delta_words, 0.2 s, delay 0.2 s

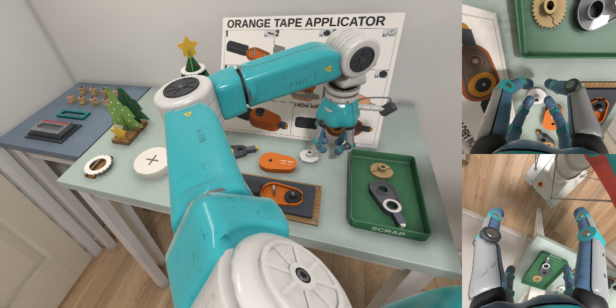R 324 313 101, 0 100 0, -82 0 58, 126, tips 0 -73 123, 72 0 123, 0 72 123, -72 0 123. L 180 410 439, 0 100 0, 44 1 -90, 28, tips 0 21 123, 21 0 123, 0 -20 123, -21 0 122. Camera 465, -8 68 73, 99 12 0

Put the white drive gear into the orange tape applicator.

R right 0 tipaway 0 L left 41 down 1 away 18 tipaway 0 open 1t500500500i500500500m500500500r500500500
